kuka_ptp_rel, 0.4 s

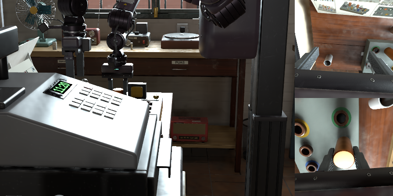R joints 106 11 -121 100 -60 11 88, 432 -16 112, 0 0 -100, 100 0 0, 40. L joints -38 137 29 95 -66 33 129, 507 350 264, 0 0 -100, -2 -100 0, 110. Torso joints 806. Base. Camera 205 1701 561, 7 -96 -26, -100 -7 0

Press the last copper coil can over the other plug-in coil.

R: PTP_REL {A1 0.57, A2 0.38, A3 0.45, A4 0.30, A5 -0.38, A6 0.58, A7 -0.13}
R: GRIP(51.7)
L: PTP_REL {A1 0.17, A2 -0.11, A3 0.00, A4 0.22, A5 -0.06, A6 -0.08, A7 0.06}
